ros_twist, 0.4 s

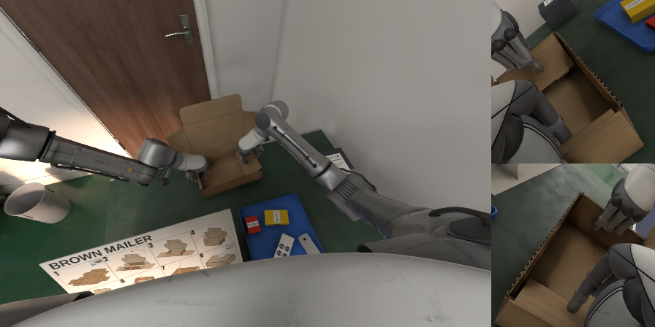R 557 -99 62, 2 -11 -99, -17 98 -11, 20, tips 14 22 134, 17 70 134, 7 47 73, -11 45 65. L 510 109 43, 0 2 -100, -19 98 2, 3, tips 15 -31 134, 19 -51 132, 7 -49 63, -11 -46 60. Base. Head -9 57. Camera 121 -10 728, 53 -8 -84, -15 -99 0

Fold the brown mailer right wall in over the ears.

right_twist: {linear: {x: 0.001, y: -0.010, z: -0.006}, angular: {x: -0.21, y: -0.04, z: 0.00}}
right_gripper: {position: 0.000}
right_thumb: {thumb_x: 0.001, thumb_y: 0.017, thumb_z: -0.004}
right_index: {index_x: 0.001, index_y: -0.018, index_z: -0.003}
right_middle: {middle_x: 0.000, middle_y: 0.000, middle_z: 0.000}
right_ring: {ring_x: 0.000, ring_y: 0.000, ring_z: 0.000}
left_twist: {linear: {x: 0.000, y: 0.001, z: 0.000}, angular: {x: 0.00, y: 0.00, z: 0.00}}
left_gripper: {position: 0.000}
left_thumb: {thumb_x: 0.000, thumb_y: 0.000, thumb_z: 0.000}
left_index: {index_x: 0.000, index_y: 0.000, index_z: 0.000}
left_middle: {middle_x: 0.000, middle_y: 0.000, middle_z: 0.000}
left_ring: {ring_x: 0.000, ring_y: 0.000, ring_z: 0.000}
cmd_vel: {linear: {x: 0.000, y: 0.000}, angular: {z: 0.000}}
head: {pan: 0.00, tilt: 0.00}
